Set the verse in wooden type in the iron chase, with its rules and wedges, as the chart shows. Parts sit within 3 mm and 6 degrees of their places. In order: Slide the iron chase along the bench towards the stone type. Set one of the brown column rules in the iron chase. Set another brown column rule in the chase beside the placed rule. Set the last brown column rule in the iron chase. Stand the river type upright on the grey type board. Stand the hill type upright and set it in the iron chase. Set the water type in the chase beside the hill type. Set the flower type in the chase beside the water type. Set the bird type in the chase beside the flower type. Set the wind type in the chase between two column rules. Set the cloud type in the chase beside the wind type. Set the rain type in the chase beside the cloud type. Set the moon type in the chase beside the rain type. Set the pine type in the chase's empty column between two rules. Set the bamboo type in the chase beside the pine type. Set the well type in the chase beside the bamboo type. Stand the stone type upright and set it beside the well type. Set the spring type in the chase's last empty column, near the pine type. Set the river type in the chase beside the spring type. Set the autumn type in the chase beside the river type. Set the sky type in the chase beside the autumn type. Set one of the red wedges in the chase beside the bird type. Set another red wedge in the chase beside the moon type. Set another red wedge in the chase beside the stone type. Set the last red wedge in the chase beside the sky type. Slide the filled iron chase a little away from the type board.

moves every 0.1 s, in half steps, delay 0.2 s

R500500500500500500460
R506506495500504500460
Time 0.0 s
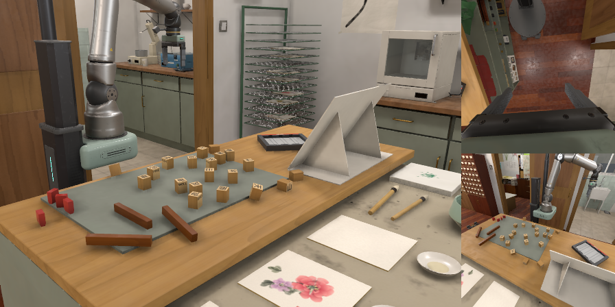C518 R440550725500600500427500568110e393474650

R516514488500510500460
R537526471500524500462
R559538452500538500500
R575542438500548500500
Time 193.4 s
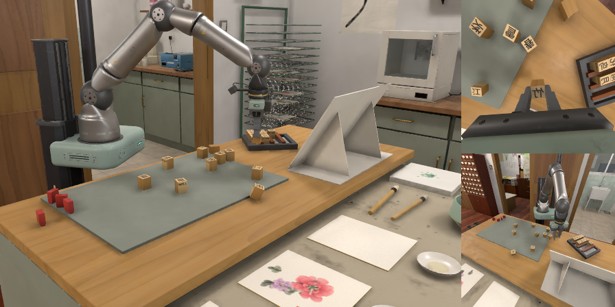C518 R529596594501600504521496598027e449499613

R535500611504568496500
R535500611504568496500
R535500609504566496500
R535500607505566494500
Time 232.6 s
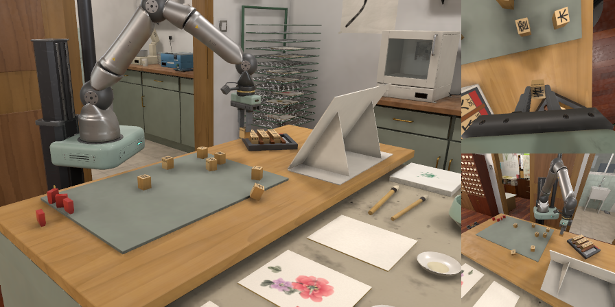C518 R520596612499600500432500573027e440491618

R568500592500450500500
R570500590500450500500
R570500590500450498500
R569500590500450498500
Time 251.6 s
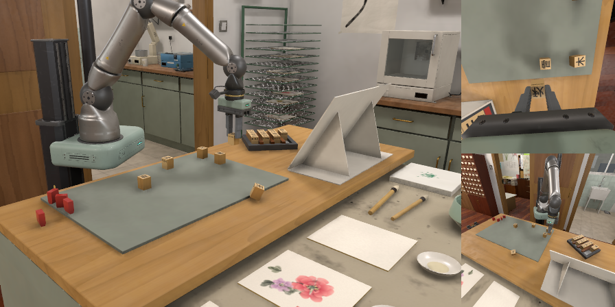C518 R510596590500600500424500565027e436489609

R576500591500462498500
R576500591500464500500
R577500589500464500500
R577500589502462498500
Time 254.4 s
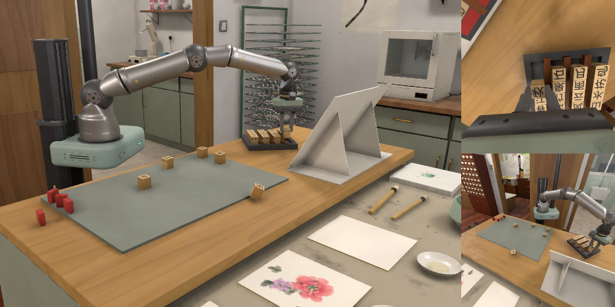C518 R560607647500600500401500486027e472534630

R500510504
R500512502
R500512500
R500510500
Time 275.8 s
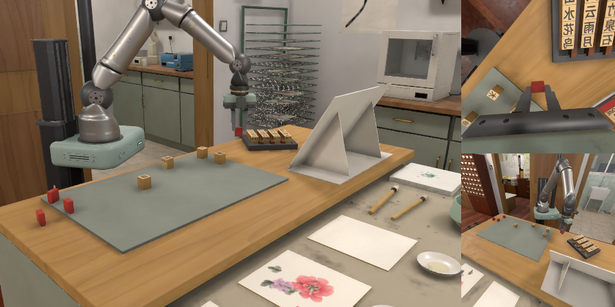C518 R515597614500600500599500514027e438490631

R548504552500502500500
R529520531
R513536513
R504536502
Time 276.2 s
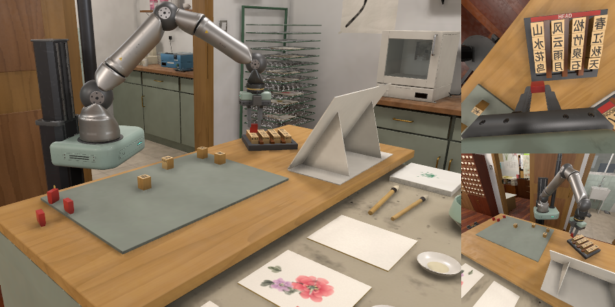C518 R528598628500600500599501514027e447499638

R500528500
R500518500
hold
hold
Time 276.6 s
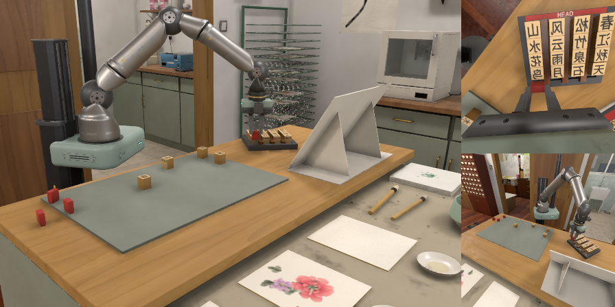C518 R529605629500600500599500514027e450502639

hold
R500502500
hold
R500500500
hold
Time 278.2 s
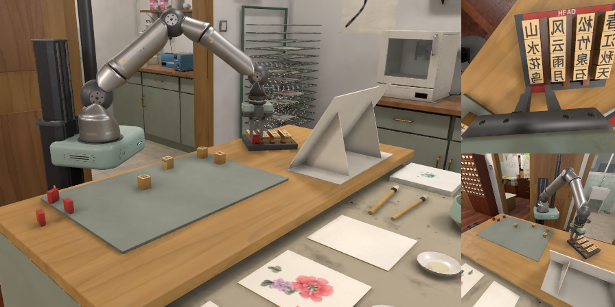C518 R529608630500600500599500514027e452504640

R498512500
R498510500
R500508500
hold
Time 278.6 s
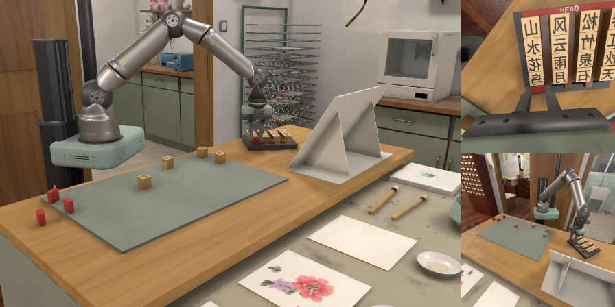C518 R529611630500600500599500514027e453505640

hold
R500500500500498500510
R500500500500498500508
hold
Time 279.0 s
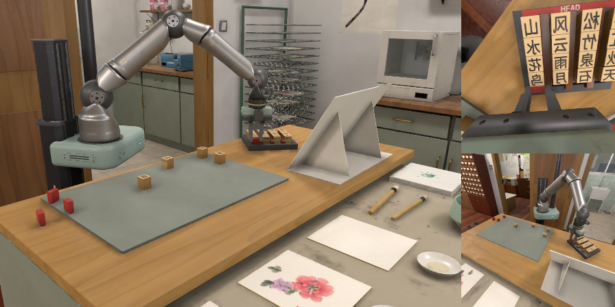C518 R529612630500600500599500514028e453505640

hold
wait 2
R500482500
R498462498
R489456487500496498500
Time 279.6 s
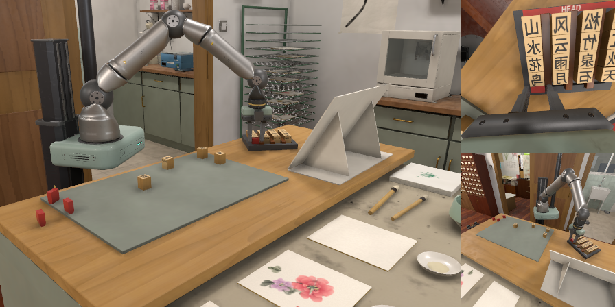C518 R529611630500600500599500515035e453505640

R476464472500488500500
R458478448500478500500
R440492429500470500500
R427498415500464500500
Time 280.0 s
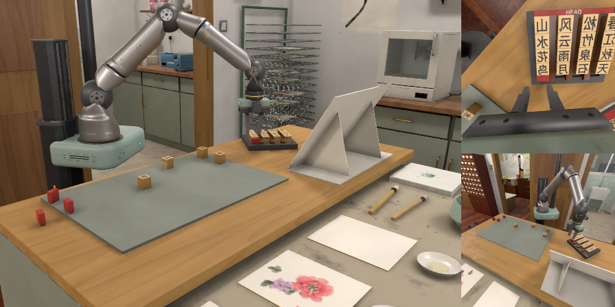C518 R525603625500600500598500521035e448500637

R423500411500460500500
R424500409500460502500
R422500407500460502500
R422500407500460500500
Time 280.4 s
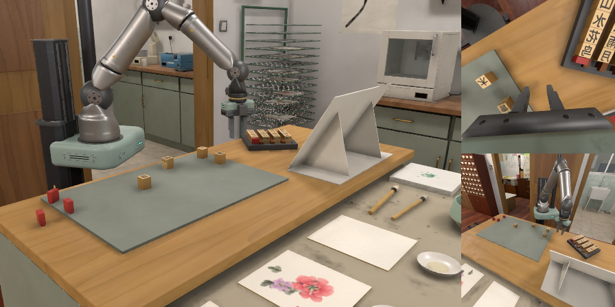C518 R509602606501600500588499548035e439491627

R422500409500460500500
R422500409498460502500
R424500407498460502500
R424500409500460500500
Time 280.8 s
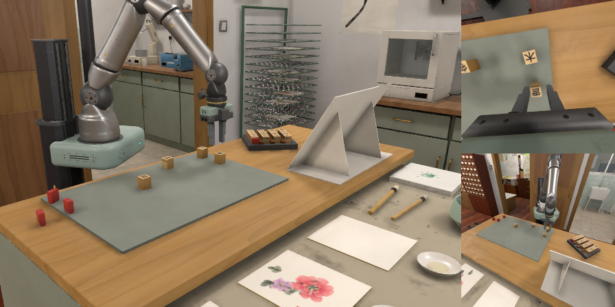C518 R491602586501600500569499572035e430485616

R422500409500460500500
R422500409500460502500
R424500407500458502500
R424500407500458500500
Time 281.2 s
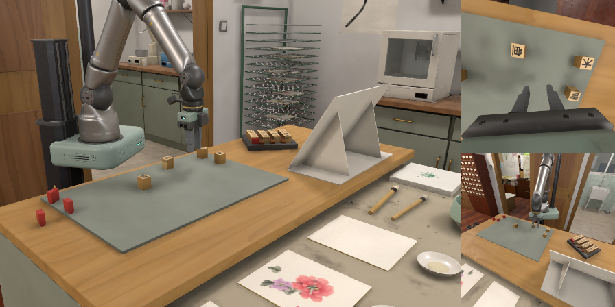C518 R473602566501600500544500590035e421482607

R422500409498460500500
R422500409498460500500
R424500407500460500500
R424500407500460502500
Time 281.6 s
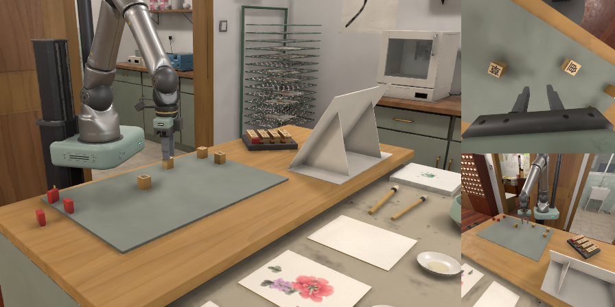C518 R455602545501600500514500599035e415481598

R424500409498460502500e486510457
R422500409498460500500e484512454
R422500407500458500500
R422500407500458500500
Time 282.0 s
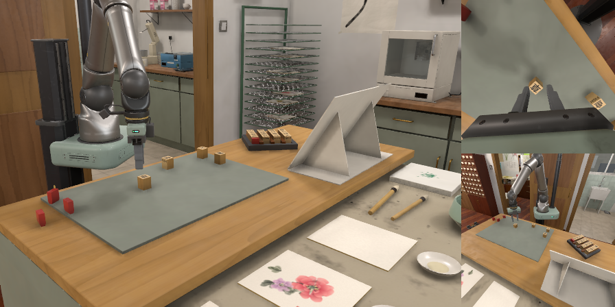C518 R438602525500600500483500599035e410483588

R424500409498460500500
R424500409498460500500
R424500409500460500500
R433500420500464500500
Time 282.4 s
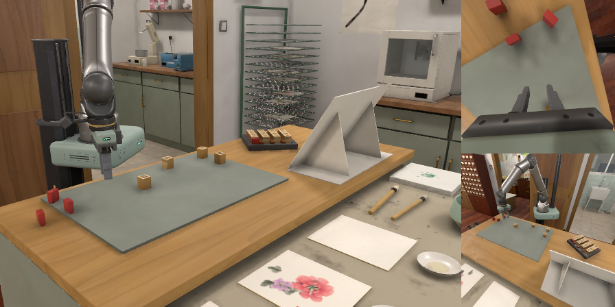C518 R420602505500600500453500588035e405487576

R444502433498470500500
R464508457498482502500
R482512478500492502500
R495510494500496500500
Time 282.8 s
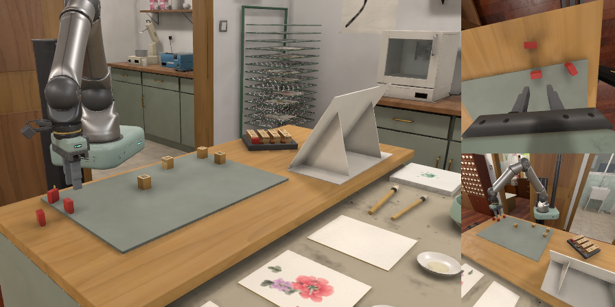C518 R405603488500600500433500574035e398493564

R498504498
hold
hold
hold
R502516500500496500507
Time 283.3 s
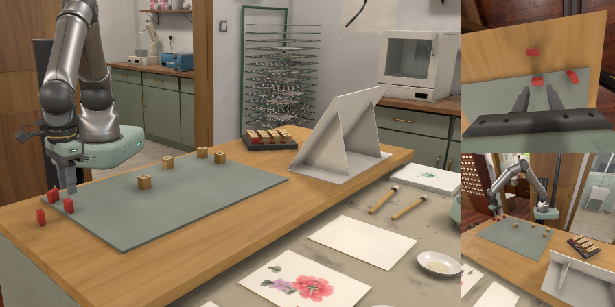C518 R404604487500600500431500572035e397495561

R502532500500494500500
R500538500
R500532500
R500518498
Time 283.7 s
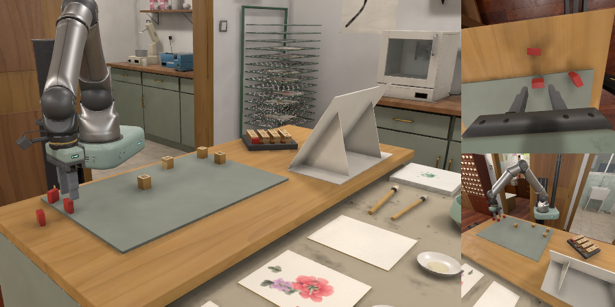C518 R404609487500600500429500570042e397496560

R500506500
hold
R500500500
R500500500500500500460
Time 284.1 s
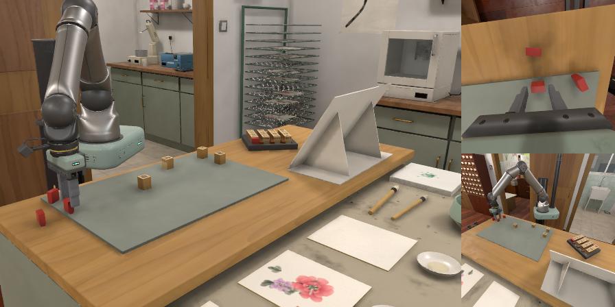C518 R404613487500600500429500570042e397498558

R500500500500500500460
R500500500500500500473
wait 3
R500482500
R500460500
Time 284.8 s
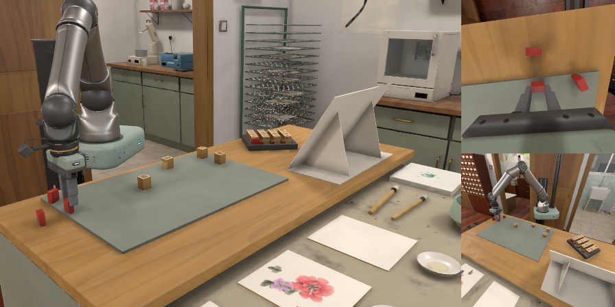C518 R404613487500600500429500570027e397498558

R500438502
R504430504500502500500
R518446520500508500500
R535470537500516500500
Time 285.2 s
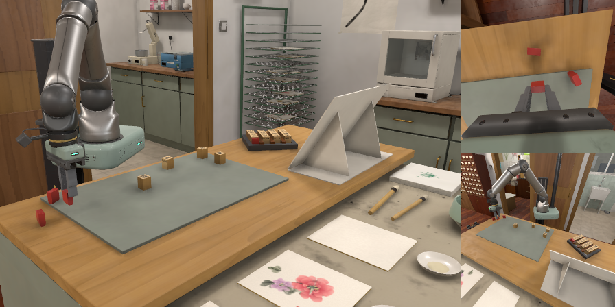C518 R404604487500600500429500570027e396495561

R553488559502526502500
R568496576504532502500
R575500585504536502500
R577500587502538500500
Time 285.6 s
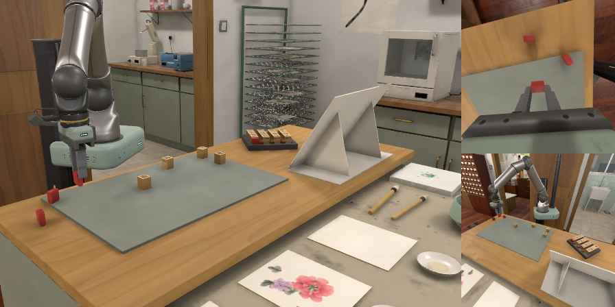C518 R412596495500600500438500579027e399489570

R579500587502538500500
R579500587504538500500
R579500585504538500500
R579500587504538500500
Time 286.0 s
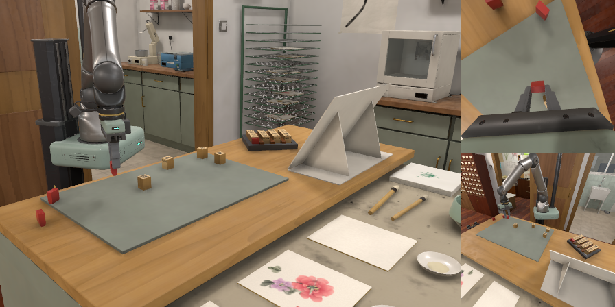C518 R429596514499600502463498593027e405484581

R579500589502538500500
R577500587502538500500
R579500587504538500500
R579500587504538498500
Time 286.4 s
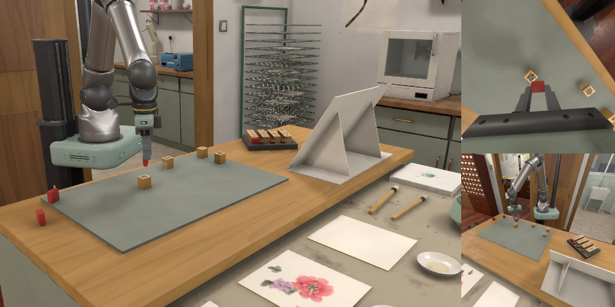C518 R447596533500600504492496600027e410481591

R581500587502538498500
R579500587502538498500
R579500585504538498500
R579500585504540498500
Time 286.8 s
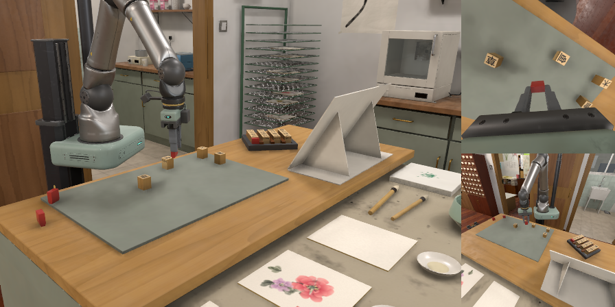C518 R465596552502600506521494598027e415480599

R579500587502540498500
R579500587502538498500
R579500587502538498500e537512537
R581500585502538498500
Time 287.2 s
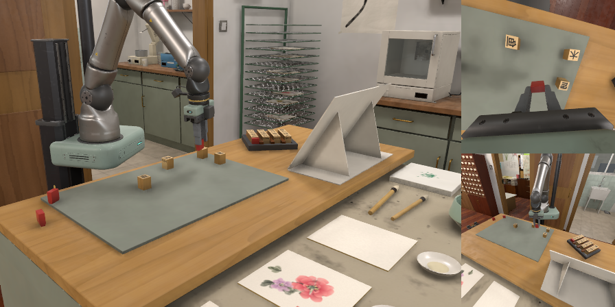C518 R483596571504600507549492587027e421481605

R581500585502538498500
R579500585502538498500
R579500585502538496500
R579500587502538496500
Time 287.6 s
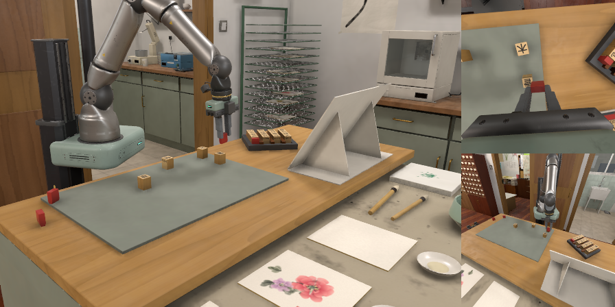C518 R502596591507600506572491569027e429485613

R579500585502538496500
R579500585502538498500
R577498585500538498500
R575500581500536496500
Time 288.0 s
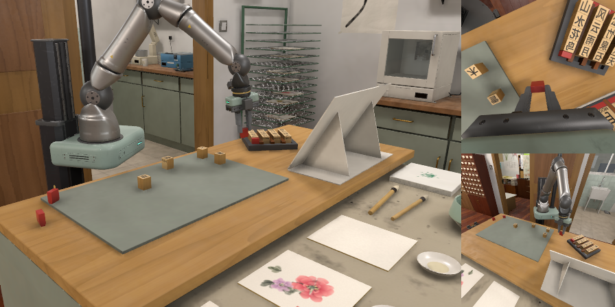C518 R520596609511599505589488545027e438490623

R562502568500530496500
R544506546500522498500
R526520526500512498500
R511536511
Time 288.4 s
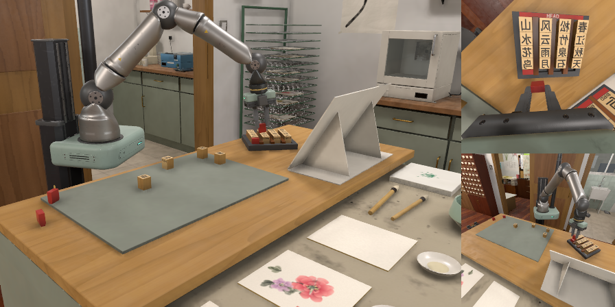C518 R536596627513599502597487520027e447498634

R502536502500502500500
R498528500
R500514500
R500506498
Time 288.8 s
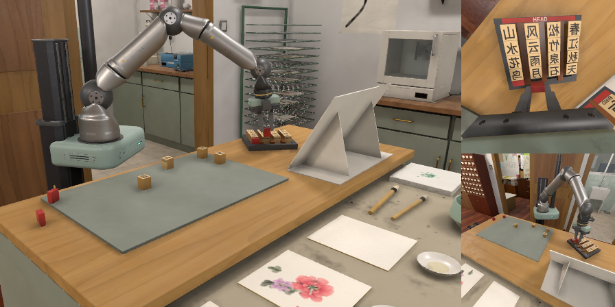C518 R540603630513599501598486514027e451503637

hold
R500502500
hold
hold
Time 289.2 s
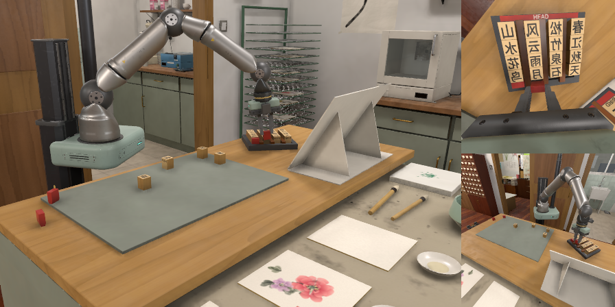C518 R540605630514599501598486514027e452504637

hold
R500502500
R500506502
R500510502
R498508502500500502500
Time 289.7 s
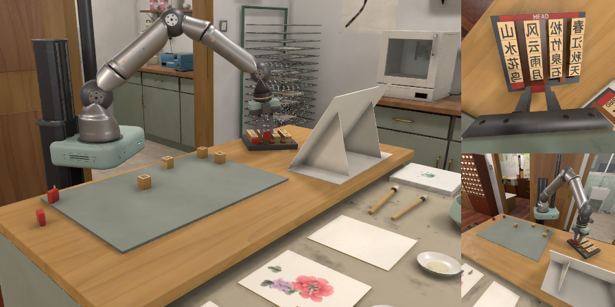C518 R540605630514599501598486514027e452504637

R498504502499500506500
R500504502499500512500
R502506500496500518500
R502506500496500518500
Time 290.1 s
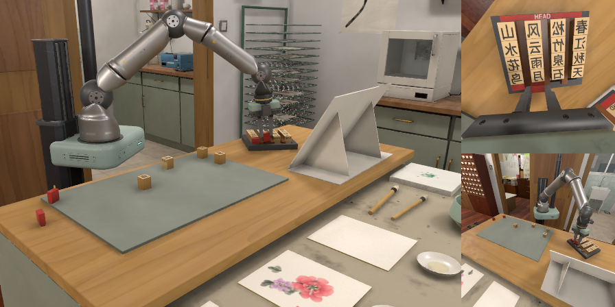C518 R539607631510599501598490514027e453505637

R502508500499500510500
R502510500
R500512500
R500512502
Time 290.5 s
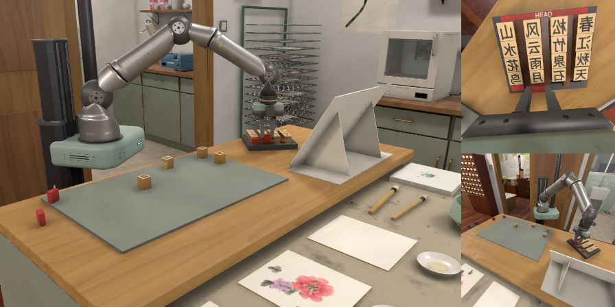C518 R540608631500600500599500514027e458511638

R502512500
R502510500
R500506500
hold
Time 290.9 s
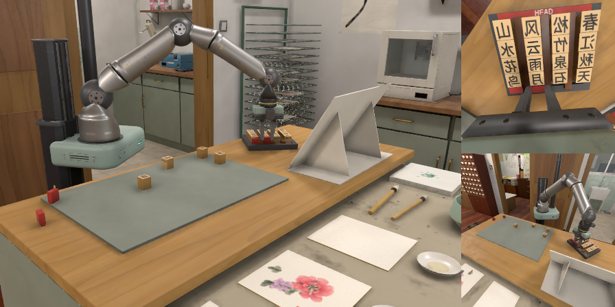C518 R540611631500600500599500514027e459512638

R500502500
hold
R500500500500500500510
R500500500500500500508
hold
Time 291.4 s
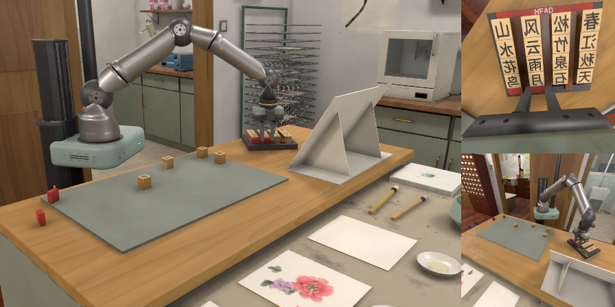C518 R540612631500600500599500514027e459512638

hold
hold
hold
R500482500
R498464500
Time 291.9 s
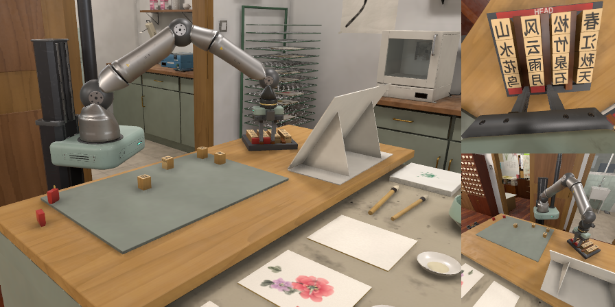C518 R540612631500600500599500514035e459512638

R489456491500498500500
R474462476500494500500
R452478456500490500500
R433492440500486500500
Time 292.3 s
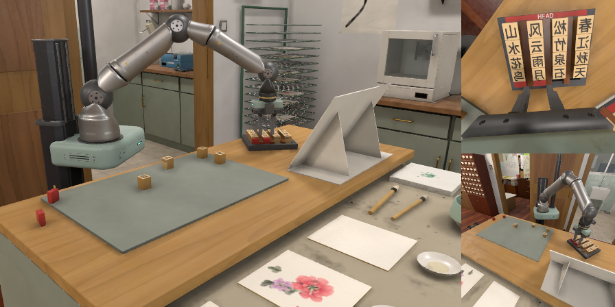C518 R538604630500600500599500516035e457509637

R420498427500482500500
R414500422500480502500
R412500422500482502500
R410500422500482500500
